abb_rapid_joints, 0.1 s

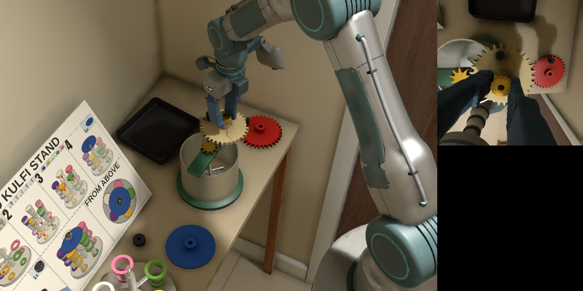R joints 16 37 101 0 41 169, 567 -158 176, 1 0 -100, -10 -100 0, 27. Torso joints 256. Camera -70 607 1234, 43 -49 -76, -75 -66 0
MoveAbsJ [16.3,37.2,101.5,-0.2,40.7,169.4], vmax, fine, tool0;
g_MoveTo 26.6;
Set_torso [255.7];

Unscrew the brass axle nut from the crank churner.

MoveAbsJ [16.3,37.3,101.3,-0.2,40.8,168.4], vmax, fine, tool0;
g_MoveTo 0.0;
